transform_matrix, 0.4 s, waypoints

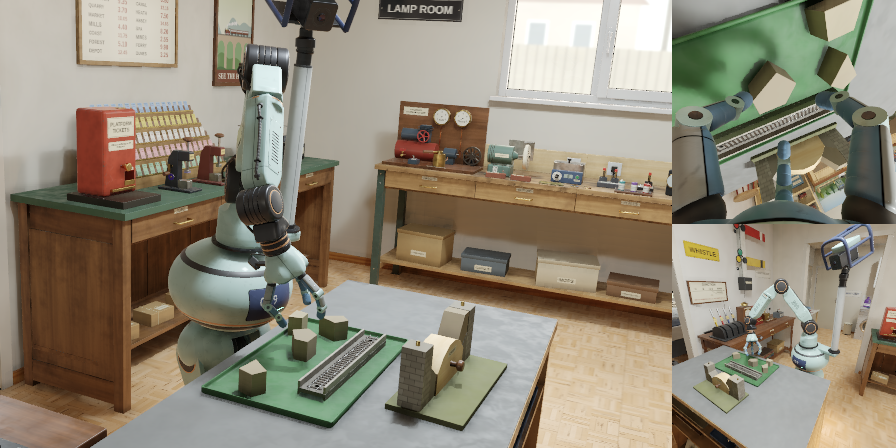R 391 -205 103, 19 36 -91, 42 81 41, 79, tips 0 -48 147, 41 24 147, -41 24 146. Base. Camera 1341 -1247 615, -63 75 -22, 76 65 6
matrix: -0.889 0.418 0.187 0.391 0.458 0.812 0.361 -0.205 -0.001 0.407 -0.914 0.103; gripper: 0.079; thumb: 0.000 -0.048 0.147; index: 0.041 0.024 0.147; middle: -0.041 0.024 0.146
base: 0.000 0.000 0.000

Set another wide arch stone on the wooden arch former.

matrix: -0.945 0.306 0.117 0.387 0.327 0.884 0.333 -0.209 -0.001 0.353 -0.936 0.064; gripper: 0.080; thumb: 0.000 -0.047 0.147; index: 0.042 0.024 0.147; middle: -0.042 0.024 0.146
